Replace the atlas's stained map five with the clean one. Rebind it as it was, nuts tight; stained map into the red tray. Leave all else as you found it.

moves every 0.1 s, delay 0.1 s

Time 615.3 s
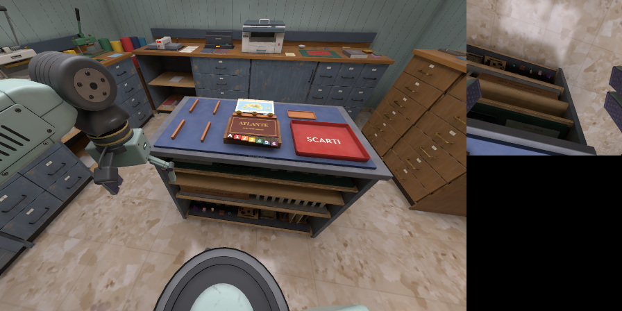C545 R444582304500600500401500485120e415544221

hold
B503500498
B512499492
B525498485
B539496477
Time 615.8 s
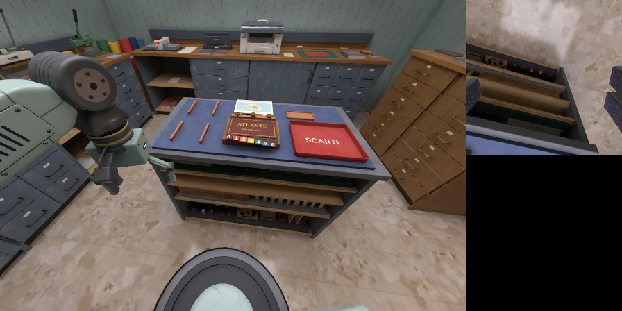C545 R444582304500600501401500485120e415544220

B550494470
B558493464
B563493461
B566492459
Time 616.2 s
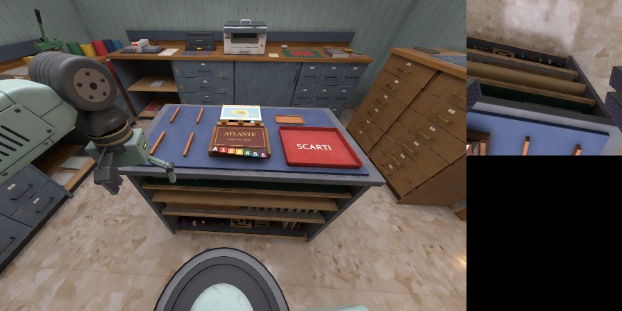C545 R444582304500600500401500485120e415544217

B569492458
B566492460
B562493461
B555493465
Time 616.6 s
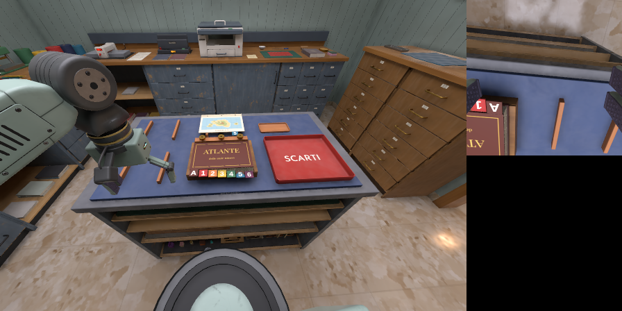C545 R444582304500600500401500485120e415544217

B545495472
B534496479
B522498486
B510499494
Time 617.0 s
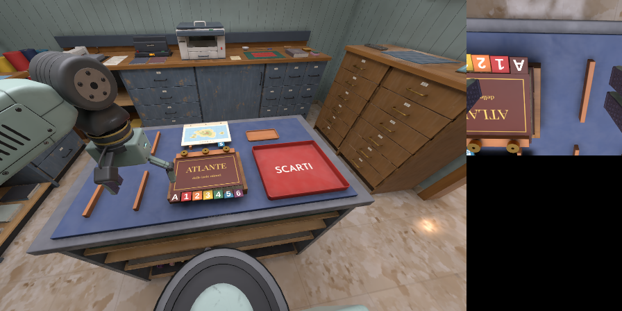C545 R444582304500600500401500485120e415544219

hold
hold
hold
hold
